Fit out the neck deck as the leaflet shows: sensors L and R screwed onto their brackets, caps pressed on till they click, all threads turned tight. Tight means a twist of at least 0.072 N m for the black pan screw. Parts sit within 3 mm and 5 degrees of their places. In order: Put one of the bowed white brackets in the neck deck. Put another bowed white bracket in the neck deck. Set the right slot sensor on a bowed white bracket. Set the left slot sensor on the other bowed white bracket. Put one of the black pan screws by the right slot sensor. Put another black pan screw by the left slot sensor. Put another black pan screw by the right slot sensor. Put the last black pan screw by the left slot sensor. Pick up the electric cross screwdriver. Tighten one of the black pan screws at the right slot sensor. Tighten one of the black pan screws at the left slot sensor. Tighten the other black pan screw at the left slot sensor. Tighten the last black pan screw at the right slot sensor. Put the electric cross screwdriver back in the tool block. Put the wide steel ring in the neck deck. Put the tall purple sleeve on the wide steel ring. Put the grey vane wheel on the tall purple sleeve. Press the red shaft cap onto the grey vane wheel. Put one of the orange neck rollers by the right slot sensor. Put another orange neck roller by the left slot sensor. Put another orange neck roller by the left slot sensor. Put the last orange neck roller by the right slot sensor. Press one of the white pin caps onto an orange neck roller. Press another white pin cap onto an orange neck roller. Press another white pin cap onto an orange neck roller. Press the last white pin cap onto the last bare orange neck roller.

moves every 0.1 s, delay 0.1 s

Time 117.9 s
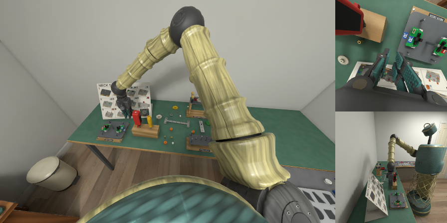C544 R426644398500600501401500511018e513512370 E476544

R553497511e543490503
R553499511e542492502
R553501510e542493501
R553502508e541495500
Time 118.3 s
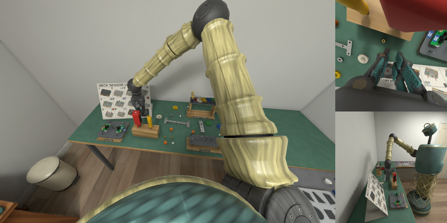C544 R449643403500600501401500511018e532508372 E476544

R553502507e542496499
R554503506
R554504506
R553504505e542499495
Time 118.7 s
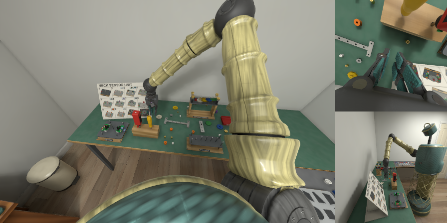C544 R472645406500600501401500511018e550506371 E476544

R553503503e544501494
R554503503e543500492
R554504502e542500491
R553504500e542501490
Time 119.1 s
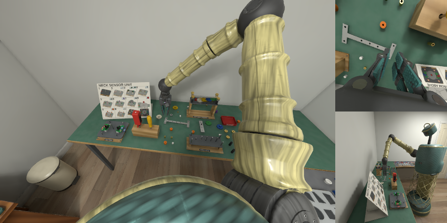C544 R492646408500600501401500511018e569506368 E476544

R553503499e542502487
R553503499e542502485
R554504498e542503484
R554504497e542504483
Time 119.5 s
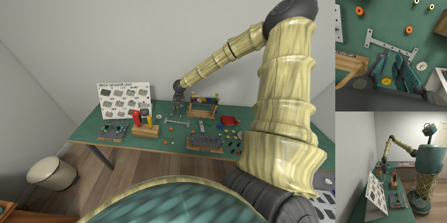C544 R518648408500600501401500511018e588506363 E476544

R553504495e542505481
R553503495e541506479
R552503494e540506477
R549503494499500499500e537506477
